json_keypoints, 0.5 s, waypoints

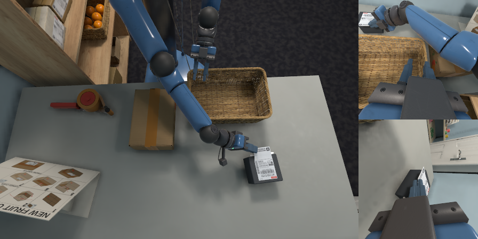R 803 34 87, 56 70 -44, 26 36 90, 1. L 451 -46 190, 67 -47 -57, -57 -82 0, 30. Base. Camera 782 -276 879, -28 10 -95, 43 90 -3
{"right": {"points": [735.9, -50.1, 140.3, 800.7, 30.0, 77.8, 806.1, 37.6, 96.8]}, "left": {"points": [370.6, 10.0, 258.7, 437.0, -67.0, 190.3, 465.8, -26.0, 190.4]}, "base": [0.0, 0.0, 0.000]}

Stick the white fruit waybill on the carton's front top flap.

{"right": {"points": [724.6, -75.9, 194.1, 787.5, 3.0, 128.5, 793.4, 10.4, 146.1]}, "left": {"points": [383.5, -6.6, 255.7, 449.6, -78.5, 185.3, 463.0, -63.5, 185.5]}, "base": [0.3, 0.2, 0.000]}
